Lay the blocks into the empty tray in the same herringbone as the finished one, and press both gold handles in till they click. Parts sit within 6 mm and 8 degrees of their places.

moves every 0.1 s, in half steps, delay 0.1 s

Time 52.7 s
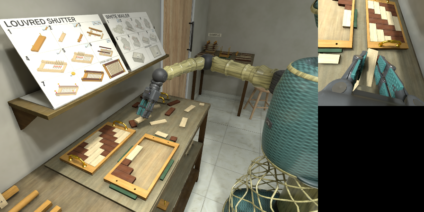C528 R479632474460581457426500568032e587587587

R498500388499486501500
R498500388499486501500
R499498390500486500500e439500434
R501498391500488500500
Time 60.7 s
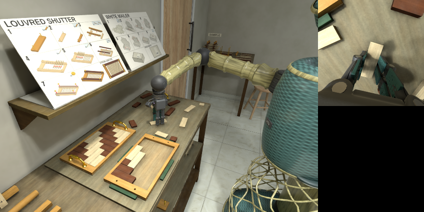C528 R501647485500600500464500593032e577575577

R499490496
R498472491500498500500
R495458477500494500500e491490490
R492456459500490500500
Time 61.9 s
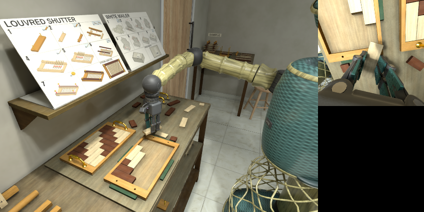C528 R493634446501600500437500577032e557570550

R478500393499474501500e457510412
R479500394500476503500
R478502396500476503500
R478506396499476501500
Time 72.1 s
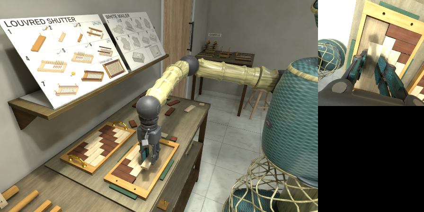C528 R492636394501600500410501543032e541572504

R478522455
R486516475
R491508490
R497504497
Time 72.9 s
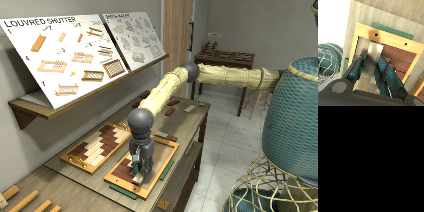C528 R486641383500600500410500544032e539575491

R500500503
hold
hold
R500508500
R499516499
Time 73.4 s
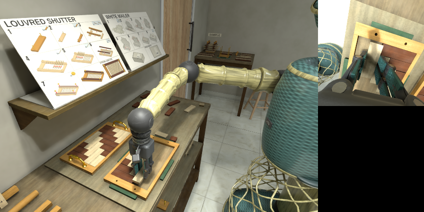C528 R486642384500600500410500544032e539576491

R496514498
R493508498
hold
hold
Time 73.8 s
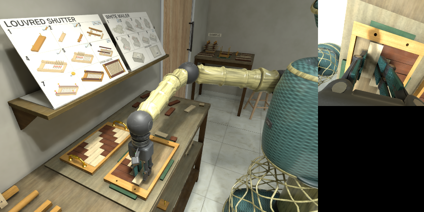C528 R485644383500600500410500544032e539577491

R499500501500500500500
hold
R499500501500500500513
hold
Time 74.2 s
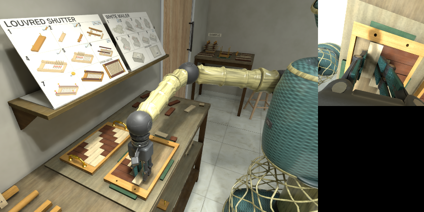C528 R485644383501600500410501544032e539577491

hold
R500500500
R501498501
R502488517499502501500
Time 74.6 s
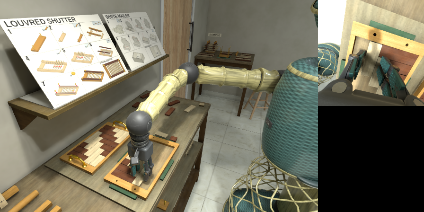C528 R485644384500600500410500544045e539577491

R502478538497506503500
R503470565496510501500
R505472585494514503500
R504476599493516504500
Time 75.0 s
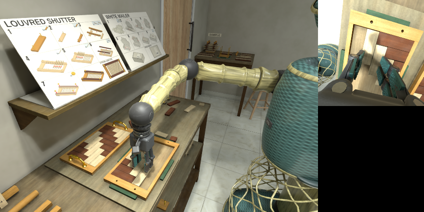C528 R485640394499600498413500549045e540575500

R505480606493516504500e525496613
R506486611494516503500e530502613
R506494611494518503500
R506496611496518504500
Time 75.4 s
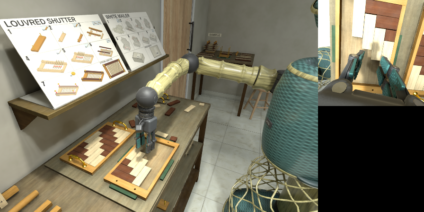C528 R487636417495600493419500559045e545573524

R506496611494516505500
R506496611494516505500e548506600
R505498612496518504500e551508594
R505500609496518504500e554506589
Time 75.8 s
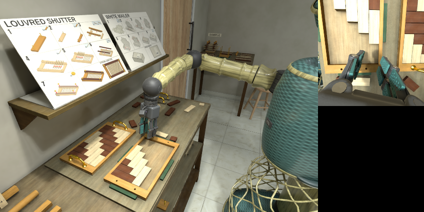C528 R488635441489599489428500569045e555573548

R506498608494516505500e560506589
R506498611494516505500e564508588
R505498612494518505500e564506579
R505500609497518506500e567510577
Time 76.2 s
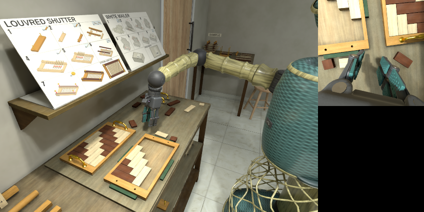C528 R489635465484598487437500578045e568575567

R506498608497516506500
R506498608495516507500
R506498611495518507500
R506498611497518506500e574512560
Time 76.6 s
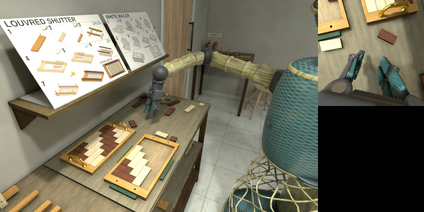C528 R490635489477596486448500585045e583576583

R504498608497516506500e570516553
R504504608498516507500e574512552
R506510608498518507500e572512546
R507516602498516507500e566518540
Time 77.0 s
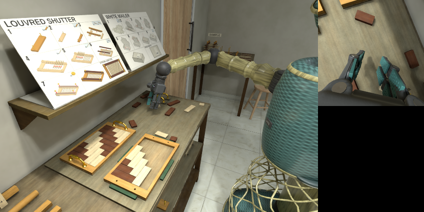C528 R491635513470595487459500591045e599579595

R506522589498514507500
R504522570498512504500
R502520550500508503500
R500516530500504503500
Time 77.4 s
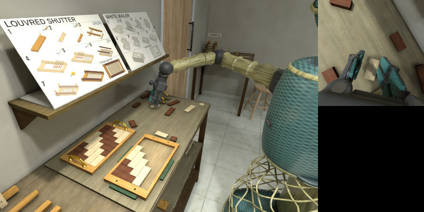C528 R492640531466593488468500595045e612582603

R502510514
R501504504501502501500
R500500500
hold
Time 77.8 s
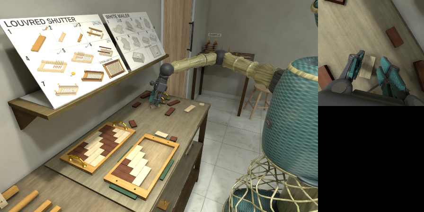C528 R492642534464593489470500595045e615583604

hold
R500498497
R499498496
R499498496
hold
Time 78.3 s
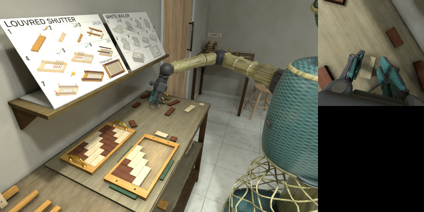C528 R492642534464593489470500595045e615583604

hold
R502510496
R502520493
R500518494
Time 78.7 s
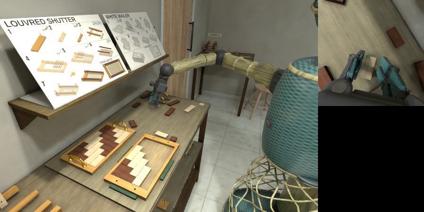C528 R492643533464593489470500595045e615583604

R500508497
R501502499
R501500501
hold
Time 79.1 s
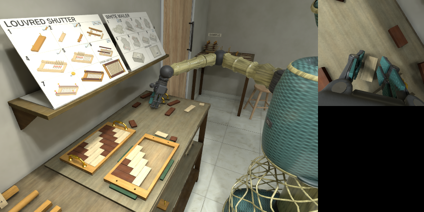C528 R492645533464593489470500595045e614584604

hold
R500498497500500500460
R500498497500500500460
R501500499500500500460
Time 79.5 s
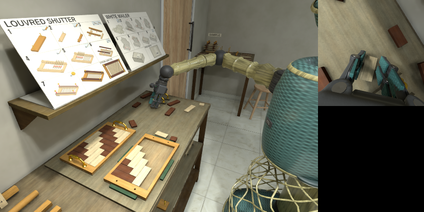C528 R492645533464593489470500595033e614584604

hold
R500498497
R499490493500498500500
R499480484
R500474465500496500500
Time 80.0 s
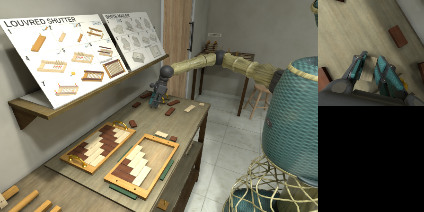C528 R492645533464593489470500595032e614584604

R500474443500492500500
R498480418500488500500e459494478
R498484397500484500500e447500472
R497490387500484500500
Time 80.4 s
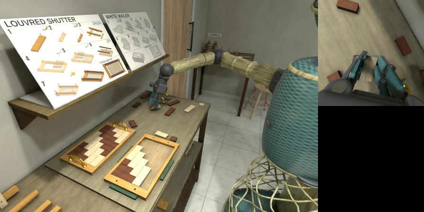C528 R492640521465593487464500593032e609582601

R498494385500484500500
R500498384500484500500
R498498385499482499500e434500455
R497498387499482499500
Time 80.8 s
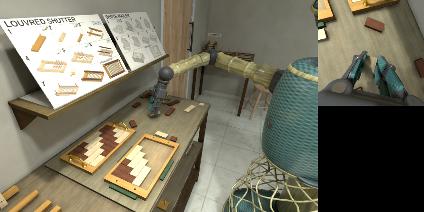C528 R492638497467593483453500588032e595580593

R497500384500484500500
R498500382499484501500
R500498384499484501500e435500438
R500498387500484500500e438504438
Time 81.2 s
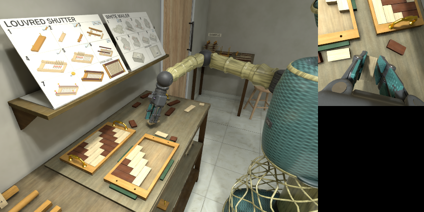C528 R491638472470593479442500582032e580579581

R498500385500482500500
R498500385500482500500
R500500387499484501500
R498498385499484501500e444502421
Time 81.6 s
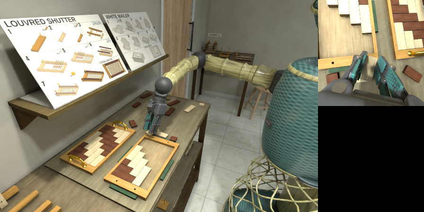C528 R491638447473593475432500574032e566579566

R498498388499484501500e448510423
R498500385500484500500
R498500385500484500500
R500500387499482501500
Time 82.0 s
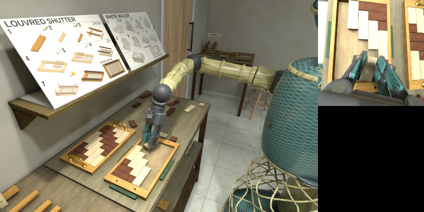C528 R490638422476593472424500565032e555579548

R500498387499482501500e460504409
R500500387499484501500e463510406
R498502388500484500500e468508405
R498502397499486501500e473510411
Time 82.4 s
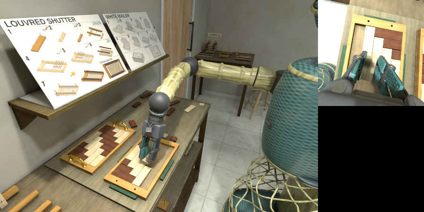C528 R490638398480593469416500555032e546580528

R500500408499488501500
R500502429499490501500
R499502449499492501500
R499502469
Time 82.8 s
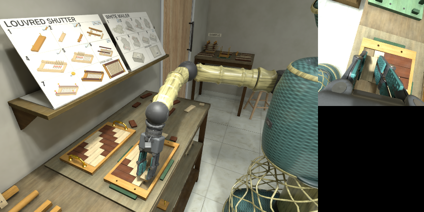C528 R490639378483593467411500546032e541581510

R501500483500498500500
hold
hold
hold
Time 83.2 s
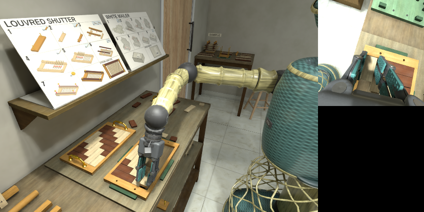C528 R490639373484593466410500544032e540581506

R500500500
hold
R499500501
hold
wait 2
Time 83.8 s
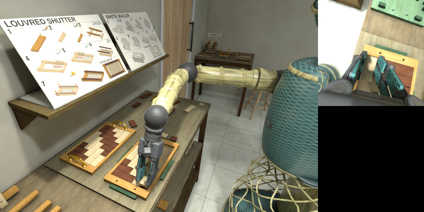C528 R490639373484593466410500544032e540581506

hold
R503500500
hold
R501500501
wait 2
R500500497
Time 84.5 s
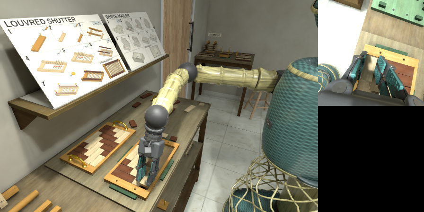C528 R490639374484593466410500544032e540581506

R499500499497498494500
R496502501491498481500
R494504503490500480500
R497510500494500487500
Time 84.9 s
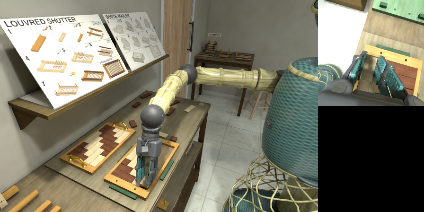C528 R489640374492592463411510544032e540584506

R501508499
R499504501
R497504503502500509500
R500508497509500519500
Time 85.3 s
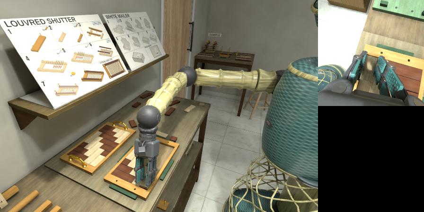C528 R489641374494592461411513543032e540587507

R505508493510500520500
hold
hold
R500500500500500500500
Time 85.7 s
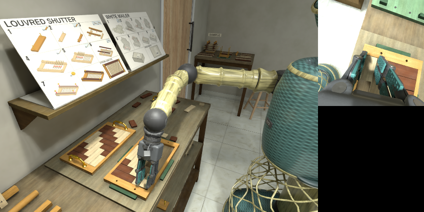C528 R489642373484593466410501544032e540583506

hold
R500500497501500501510
R500500497500500500508
hold
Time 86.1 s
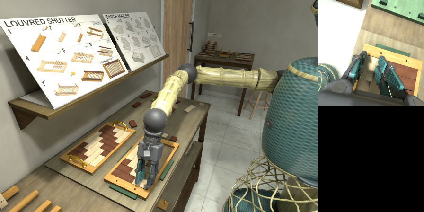C528 R489642373484593466410500544041e540583505

hold
R505492509
R512482525
R522472548500498500500
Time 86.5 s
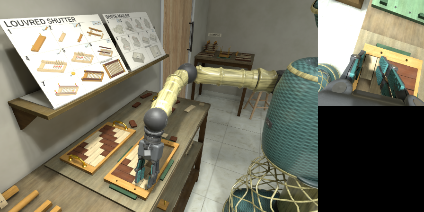C528 R490642374484593466410501544040e540583506

R529470568e516492574
R536472584500496500500
R540480594
R542486597500496500500
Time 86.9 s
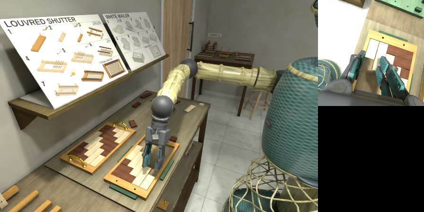C528 R497635389484593466409500542040e544580521

R544492598
R544496598501496499500e542500597
R545498600e547506596
R544504601501496499500e551510594
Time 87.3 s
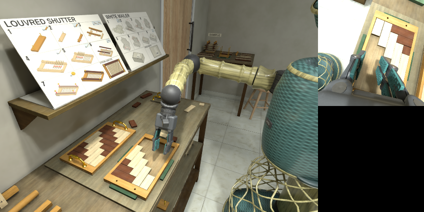C528 R506634410484592465408499540040e552578542

R542508600
R542516594500496497500
R539522587
R532526571501498499500
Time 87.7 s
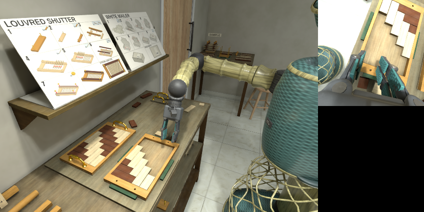C528 R515636431485592465407500538040e564580562

R526526555501498499500e538518544
R517522536
R508514520
R502506509
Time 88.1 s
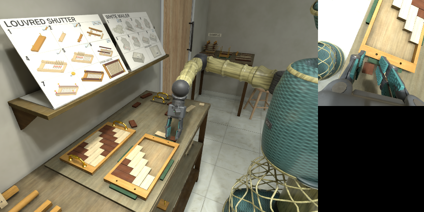C528 R520641442486593465407500537040e573584573

R503504500
hold
hold
hold
R500510497
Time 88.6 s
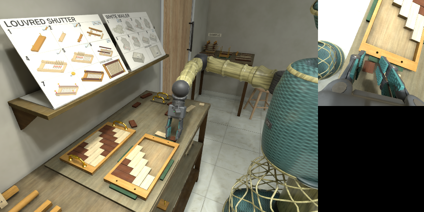C528 R520641443486593465407500537040e573584574

R501520499
R501520499
R500510500
hold
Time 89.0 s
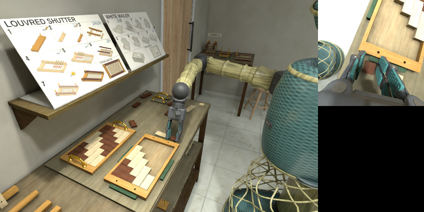C528 R520645443486593465407500537040e573585574

hold
R500500500500500500460
hold
hold
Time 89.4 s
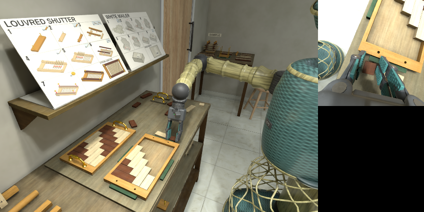C528 R520645443486593465407500537033e573585574

hold
R500498497
R497482494
R495464488500502500500
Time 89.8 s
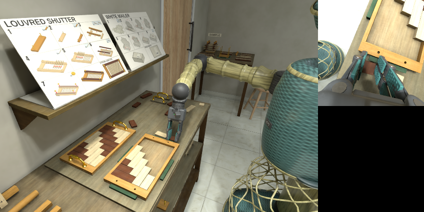C528 R520645442486593465407500537032e573585574

R490456474
R484458455500502500500e469480463
R472464436e456484446
R467472419500502500500e445488428
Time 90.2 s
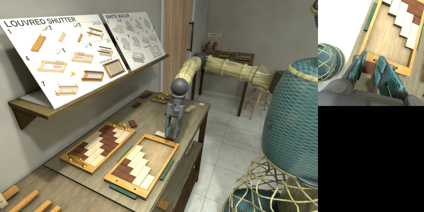C528 R517636435486593465408500538032e569581569

R463482412501504501500
R462490410500504503500
R462496410499504501500
R463500409499504501500e454500414
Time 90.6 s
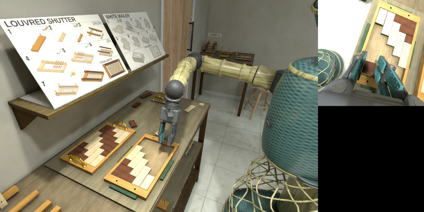C528 R509632416485593466408500540032e557578552

R463506409499504501500e459506416
R464512411499504501500e461508413
R466516418e468506421
R469522428500504503500e472514425
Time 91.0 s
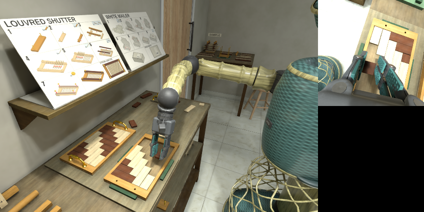C528 R501634397485593466409501543032e548578533

R476522444e480516442
R482522460e488508460
R490516477e493506474
R496508487
